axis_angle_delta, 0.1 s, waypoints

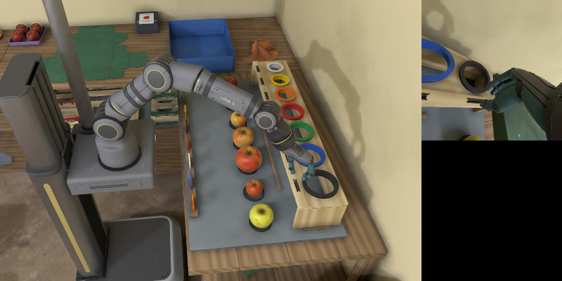R 612 -231 180, 3 -5 -100, 83 -55 5, 22, tips 13 22 105, 18 56 105, 3 57 106. Base. Camera 279 -925 1028, 7 71 -70, 99 -10 0

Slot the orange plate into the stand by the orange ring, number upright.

position: -5.3 -2.5 0.0; rotation: 0.06 0.06 1.00 6.0; gripper: 2.2; thumb: 0.0 0.0 0.0; index: 0.0 0.0 0.0; middle: 0.0 0.0 0.0
base: 0.0 0.0 0.0
